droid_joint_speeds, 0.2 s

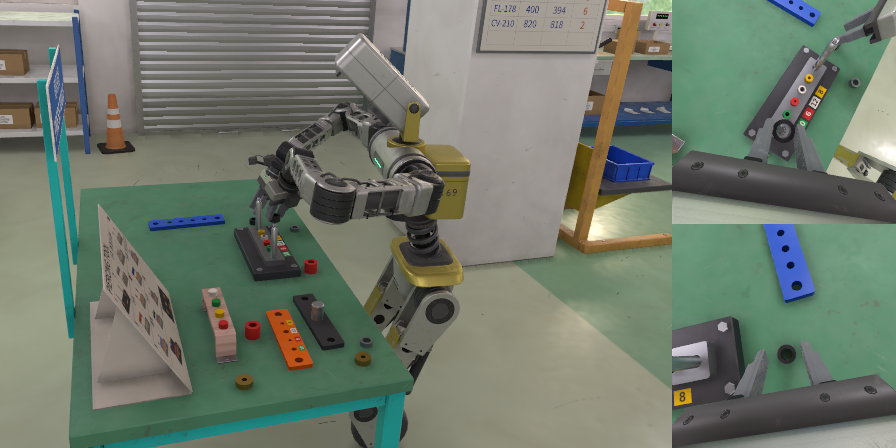R joints 88 81 -106 124 -121 52 43, 430 -316 55, 49 9 -87, 18 -98 0, 46. L joints 100 37 -93 123 -96 62 30, 388 11 174, 25 -43 -87, -86 -51 0, 28. Torso joints 415. Base. Camera 505 1631 861, -16 -90 -40, -99 15 6

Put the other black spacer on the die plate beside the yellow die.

[0.00, 0.00, 0.00, 0.00, 0.00, 0.00, 0.00, 0.58, -0.10, -0.01, -0.07, 0.00, -0.14, -0.06, 0.03, 1.00, 0.000, 0.000, 0.000, 0.00]
